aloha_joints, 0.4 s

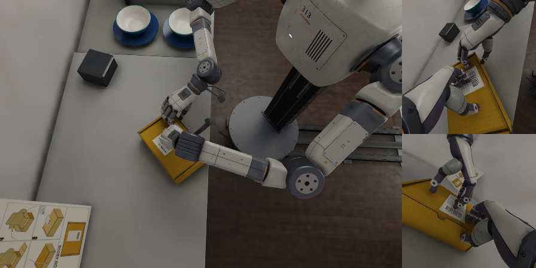R joints 31 42 -64 118 -13 -63 76, 538 -116 860, 44 9 -89, 89 6 45, 36, tips 15 20 125, 22 73 125, 4 69 123, -12 73 121, -28 75 109. L joints 60 15 -63 74 74 -72 -28, 569 -23 879, -8 10 -99, -21 97 12, 61, tips 15 -10 125, 21 -84 125, 3 -87 125, -13 -85 122, -27 -84 111. Torso joints 708. Base. Camera 662 229 1728, -19 -26 -95, -83 55 1
[1.045, 0.260, -1.100, 1.298, 1.286, -1.265, -0.490, 0.63, 0.015, -0.010, 0.125, 0.021, -0.084, 0.125, 0.003, -0.087, 0.125, -0.013, -0.085, 0.122, -0.027, -0.084, 0.111, 0.534, 0.733, -1.115, 2.061, -0.231, -1.094, 1.323, 0.38, 0.015, 0.020, 0.125, 0.022, 0.073, 0.125, 0.004, 0.069, 0.123, -0.012, 0.073, 0.121, -0.028, 0.075, 0.109, 0.708, 0.000, 0.000, 0.000]

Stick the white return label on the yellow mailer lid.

[1.009, 0.297, -1.124, 1.416, 1.263, -1.280, -0.405, 0.64, 0.015, -0.010, 0.125, 0.021, -0.084, 0.125, 0.006, -0.087, 0.127, -0.013, -0.084, 0.122, -0.028, -0.087, 0.109, 0.536, 0.728, -1.117, 2.040, -0.221, -1.082, 1.323, 0.40, 0.015, 0.021, 0.124, 0.021, 0.073, 0.125, 0.004, 0.077, 0.128, -0.012, 0.073, 0.121, -0.028, 0.074, 0.109, 0.708, 0.000, 0.000, 0.000]
